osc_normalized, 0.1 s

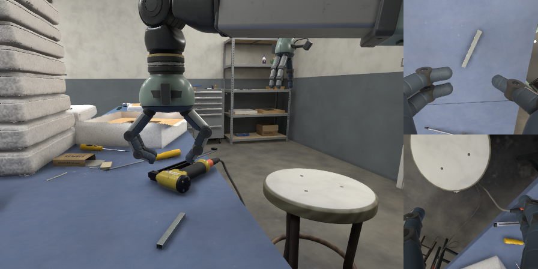R 578 -279 278, 0 0 -100, 8 100 0, 126, tips 0 -75 146, 12 74 147, -12 74 147. L 615 267 145, 0 0 -100, -78 -62 0, 50, tips 0 36 136, 12 -30 131, -12 -30 131. Camera 342 570 273, 55 -81 -20, -83 -56 -1

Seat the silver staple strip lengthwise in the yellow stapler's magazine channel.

[-0.005, -0.019, 0.000, 0.001, 0.000, -0.011, -1.00, 0.000, 0.000, 0.000, 0.000, 0.000, 0.000, 0.000, 0.000, 0.000, 0.005, -0.003, -0.041, 0.000, 0.001, -0.125, 0.37, 0.000, 0.018, 0.009, 0.000, 0.000, 0.000, 0.000, 0.000, 0.000]
